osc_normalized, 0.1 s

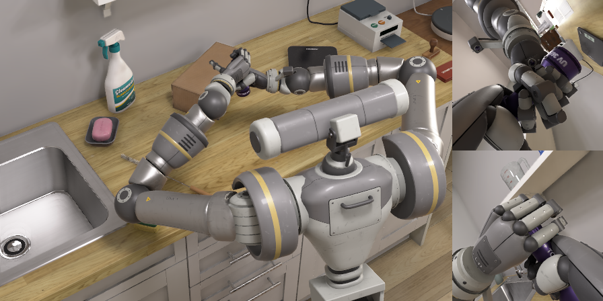R 604 98 256, -32 94 -15, 89 35 28, 0, tips -2 48 92, 15 33 77, 5 32 62, -7 22 58, -14 24 65. L 667 57 301, 100 -9 1, 9 98 -19, 53, tips 10 16 101, 19 -49 103, 4 -50 101, -10 -38 72, -19 -36 65. Camera -750 573 1335, 70 -24 -67, -34 -94 -1

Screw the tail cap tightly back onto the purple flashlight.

[0.000, 0.000, 0.000, 0.000, 0.000, 0.000, 1.00, 0.000, 0.000, 0.000, 0.000, 0.000, 0.000, 0.000, 0.000, 0.000, 0.000, 0.000, 0.000, 0.000, 0.000, 0.000, 0.003, 0.003, 0.000, 0.000, 0.000, 0.000, 0.00, 0.000, 0.000, 0.000, -0.004, 0.027, -0.018, 0.000, 0.026, -0.021, -0.001, -0.020, 0.019, -0.002, -0.018, 0.018]
